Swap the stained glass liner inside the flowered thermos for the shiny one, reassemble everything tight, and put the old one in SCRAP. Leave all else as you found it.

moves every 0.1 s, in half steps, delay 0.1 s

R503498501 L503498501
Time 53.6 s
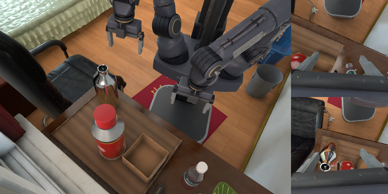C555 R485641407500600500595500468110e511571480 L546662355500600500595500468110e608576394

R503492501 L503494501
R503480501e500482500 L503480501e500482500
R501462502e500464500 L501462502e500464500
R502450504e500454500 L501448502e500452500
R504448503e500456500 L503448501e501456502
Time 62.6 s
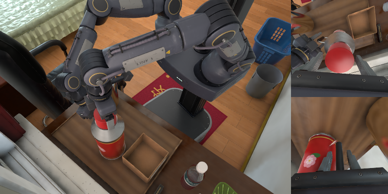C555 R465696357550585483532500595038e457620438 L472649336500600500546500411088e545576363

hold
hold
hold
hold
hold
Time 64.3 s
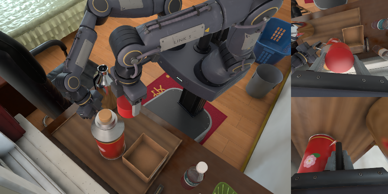C555 R465696357550585483532500595017e457620438 L494635339499600500559500419069e567561367

L611526517501482497500
L608542516502482499500
L598558514500482500500
L581578511500482500500
L558594509500482500500
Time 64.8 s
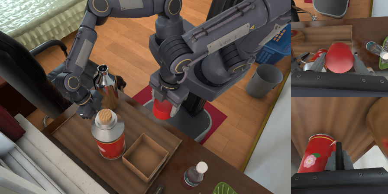C555 R465696357550585483532500595017e457620438 L522645342499600500572500430069e590556371

L537606506499482498500
L520610504499482498500
L508612503500482500500
L504616503500482500500
L501614502500482500500
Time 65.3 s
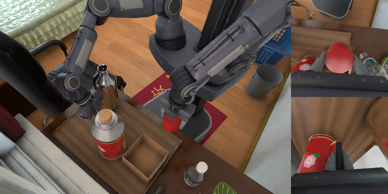C555 R465696357550585483532500595017e457620438 L531673344500600500582500443069e582558366

L501614502500482500500
L501612502499482503500
L503604501499484503500
L503586501498488501500
L500564500500492500500
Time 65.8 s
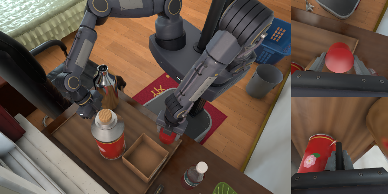C555 R465696357550585483532500595017e457620438 L531703344500600500590500457069e558571356

L498540501
L501526502
hold
hold
L501498502
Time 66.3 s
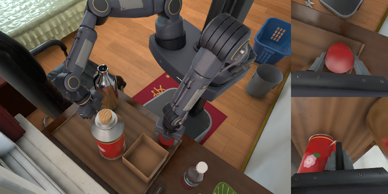C555 R465696357550585483532500595017e457620438 L531713344500600500592500460069e550579353

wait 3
L502500499500500500513
hold
hold
L501500502
L501496502
L501486502
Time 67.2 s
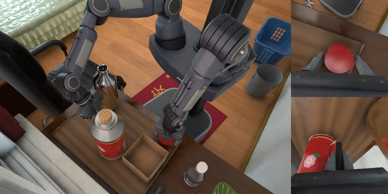C555 R465696357550585483532500595017e457620438 L531713344500600500592500460082e550579353

L501470502498502501475
L502444504500510500500
L501416502500520500500
L503396501500528500500
L503390501500534500500
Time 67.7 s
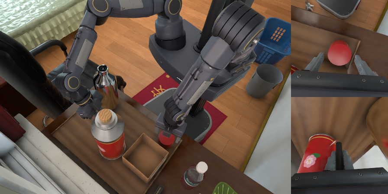C555 R465696357550585483532500595017e457620438 L531702344500600500589500454078e559571356

L498390501500536500500
L493388499500536500500
L481392498499536498500
L465394497500538500500
L445402496502538499500
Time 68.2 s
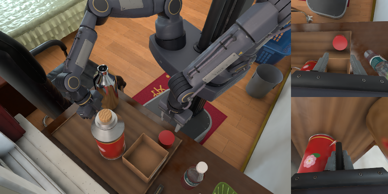C555 R465696357550585483532500595017e457620438 L530673343500600500570500428057e581559365

L432416493502536499500
L415432491500536500500
L406446491500536500500
L401456489500536500500
L396458489500538500500
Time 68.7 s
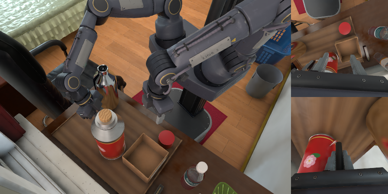C555 R465696357550585483532500595017e457620438 L510652341500600500542500409057e577559365

L399462490498538501500
L396462489498538501500
L401464489500534500500
L411468491500530500500
L431474492499524503500
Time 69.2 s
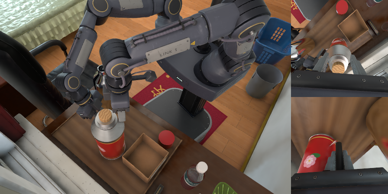C555 R465696357550585483532500595017e457620438 L483642337501600500509500400057e557569361

L457482494499516503500
L480490496
L496496500500502500500
hold
hold
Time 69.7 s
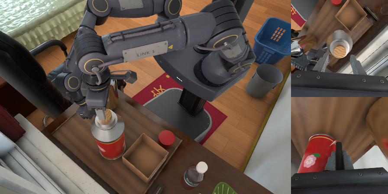C555 R465696357550585483532500595017e457620438 L472638336500600500496500400057e547575361

L503510501
L503522501
L502538499498500501500
L503544501
L503540501
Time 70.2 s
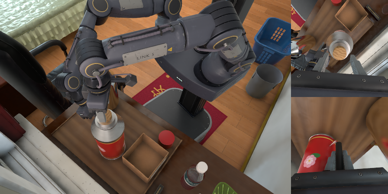C555 R465696357550585483532500595017e457620438 L472643336500600500496500400057e547576360

L501526502
L501512502
hold
hold
L503498501500500500470
